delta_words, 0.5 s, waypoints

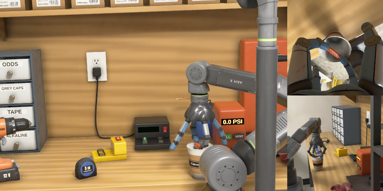R 174 496 1562, 0 100 0, 25 0 -97, 42, tips 0 -31 133, 89 0 145, 1 28 133, -98 0 142. Camera 611, -1 20 98, 100 4 0

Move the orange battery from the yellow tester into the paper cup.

R down 2 tipaway 0 open 2t500498500i500500500m500501500r499500500
